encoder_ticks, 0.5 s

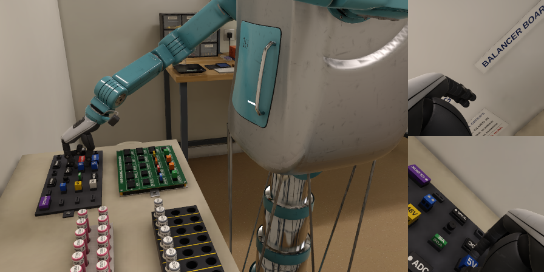R joints 44 42 -69 86 24 -50 57, 519 -249 34, -1 0 -100, 100 0 -1, 3, tips 15 34 124, 16 59 125, 6 44 71. L joints 99 -3 -56 73 48 -109 59, 517 -36 506, 0 0 -100, -100 0 0, 96, tips 15 12 123, 21 -106 124, 4 -106 125. Torso joints 445. Base. Camera 397 654 476, -23 -89 -39, -97 25 0
2544,2525,1267,3024,2325,1481,2698,3,15,34,124,16,59,125,6,44,71,3176,2008,1411,2873,2590,804,2719,96,15,12,123,21,-106,124,4,-106,125,445,0,0,2048

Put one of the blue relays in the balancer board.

2547,2558,1283,3138,2323,1394,2727,1,16,46,120,17,48,121,6,44,66,3176,2009,1411,2874,2591,803,2720,96,15,12,123,21,-106,124,4,-106,125,445,0,0,2048
